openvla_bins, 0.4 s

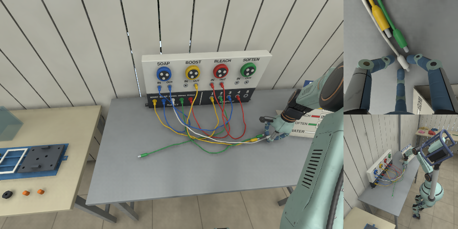R 500 113 777, 0 66 75, 67 -56 49, 30, tips 0 -23 147, 20 11 146, -19 11 147. Base. Head -6 49. Camera 676, 0 -66 -75

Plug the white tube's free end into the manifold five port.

128 129 129 128 128 128 37 128 132 128 125 126 128 131 125 128 128 128 128 128 128
